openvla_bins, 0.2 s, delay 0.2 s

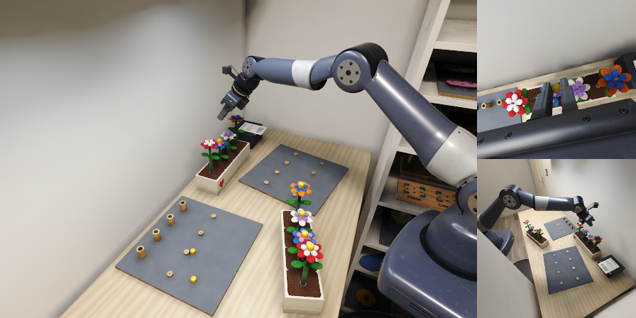R -58 -159 1064, -51 55 66, 41 -52 75, 15. Base. Camera 733, -1 -82 -57

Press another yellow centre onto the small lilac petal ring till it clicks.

130 138 139 127 128 129 13 128 128 128
